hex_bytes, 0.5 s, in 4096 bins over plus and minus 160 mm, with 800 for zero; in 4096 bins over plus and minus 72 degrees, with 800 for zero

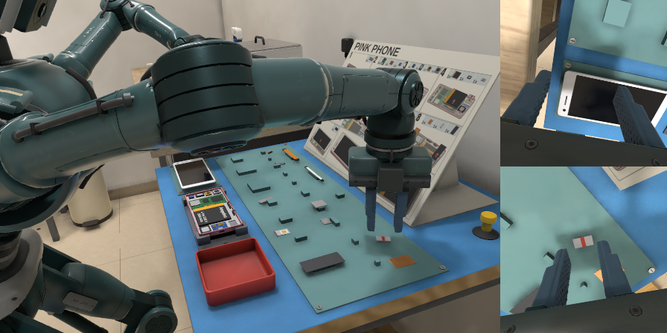R 183 339 513, 0 100 0, 98 0 -22, 29. L -141 302 899, 0 100 1, 31 0 -95, 66. Base. Camera 376, -3 40 92, 100 9 0

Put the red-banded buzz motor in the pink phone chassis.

80F80B87C8047FD800BC2800800800800800800661800800800
